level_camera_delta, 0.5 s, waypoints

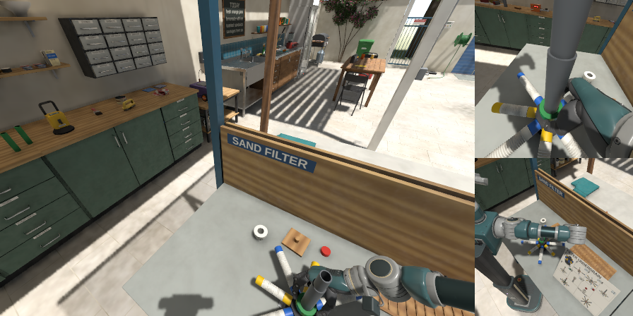R 197 649 171, -34 88 -35, -72 0 70, 52, tips 15 13 124, 24 80 125, 7 80 126, -10 42 56, -22 41 51. Base. Camera 768, 0 61 79, 100 0 0

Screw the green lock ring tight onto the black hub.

R495500499500401501510t500496500i499506500m500507500r500499508l501499505 B500500500
